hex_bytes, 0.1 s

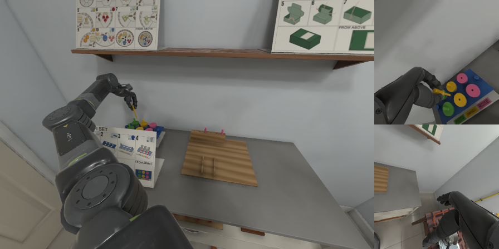R 428 70 -40, 0 100 0, 77 0 64, 96, tips 15 -12 123, 21 106 124, 4 106 125, -13 107 122, -28 104 102. L -347 378 718, 0 100 0, -26 0 -97, 6, tips 14 -34 125, 25 -54 126, 6 -56 125, -10 -41 64, -21 -40 57. Base. Head 50 35. Camera 658, 0 58 81, 100 0 0

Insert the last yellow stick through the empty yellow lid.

8008008008008008000008008008008008008008008008008008008008008008008068108A67C980F800FFF800800800800800800800800800800800800800800800800800800800800
